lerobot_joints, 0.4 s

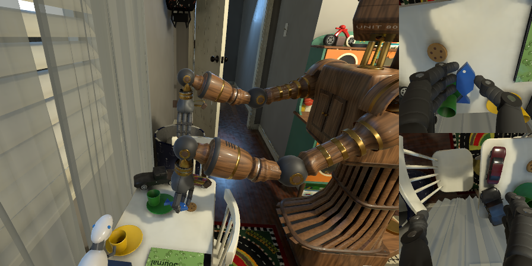R joints 72 -14 38 -5 -110 -78, 734 -81 711, 0 0 -100, 0 100 0, 126, tips 0 -75 145, 23 74 147, 0 74 147, -23 74 147. L joints 49 2 57 3 -102 -104, 717 251 561, 8 -3 -100, 23 97 -1, 28, tips 0 23 145, 23 -20 146, 0 -23 147, -23 -22 146. Torso joints 418. Camera 648 819 1104, 2 -91 -42, -100 -4 4
{"right_j1.pos": 71.5, "right_j2.pos": -13.9, "right_j3.pos": 38.5, "right_j4.pos": -4.7, "right_j5.pos": -110.4, "right_j6.pos": -78.3, "right_grip.pos": 100, "right_thumb_x.pos": 0.0, "right_thumb_y.pos": -75.3, "right_thumb_z.pos": 145.1, "right_index_x.pos": 23.0, "right_index_y.pos": 73.6, "right_index_z.pos": 146.7, "right_middle_x.pos": 0.0, "right_middle_y.pos": 73.6, "right_middle_z.pos": 146.7, "right_ring_x.pos": -23.0, "right_ring_y.pos": 73.6, "right_ring_z.pos": 146.7, "left_j1.pos": 49.5, "left_j2.pos": 2.2, "left_j3.pos": 57.1, "left_j4.pos": 3.4, "left_j5.pos": -102.2, "left_j6.pos": -104.0, "left_grip.pos": 22, "left_thumb_x.pos": 0.0, "left_thumb_y.pos": 23.5, "left_thumb_z.pos": 144.6, "left_index_x.pos": 23.0, "left_index_y.pos": -19.6, "left_index_z.pos": 145.9, "left_middle_x.pos": 0.0, "left_middle_y.pos": -22.5, "left_middle_z.pos": 146.5, "left_ring_x.pos": -23.0, "left_ring_y.pos": -21.9, "left_ring_z.pos": 146.2, "t1.pos": 418.4}

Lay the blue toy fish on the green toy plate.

{"right_j1.pos": 71.7, "right_j2.pos": -14.0, "right_j3.pos": 38.0, "right_j4.pos": -4.6, "right_j5.pos": -110.2, "right_j6.pos": -78.2, "right_grip.pos": 100, "right_thumb_x.pos": 0.0, "right_thumb_y.pos": -75.3, "right_thumb_z.pos": 145.1, "right_index_x.pos": 23.0, "right_index_y.pos": 73.6, "right_index_z.pos": 146.8, "right_middle_x.pos": 0.0, "right_middle_y.pos": 73.6, "right_middle_z.pos": 146.8, "right_ring_x.pos": -23.0, "right_ring_y.pos": 73.6, "right_ring_z.pos": 146.8, "left_j1.pos": 53.5, "left_j2.pos": -1.8, "left_j3.pos": 49.2, "left_j4.pos": 3.4, "left_j5.pos": -93.9, "left_j6.pos": -113.2, "left_grip.pos": 10, "left_thumb_x.pos": 0.0, "left_thumb_y.pos": 19.3, "left_thumb_z.pos": 143.5, "left_index_x.pos": 23.0, "left_index_y.pos": -18.6, "left_index_z.pos": 145.9, "left_middle_x.pos": 0.0, "left_middle_y.pos": -17.5, "left_middle_z.pos": 145.5, "left_ring_x.pos": -23.0, "left_ring_y.pos": -18.8, "left_ring_z.pos": 145.3, "t1.pos": 418.4}
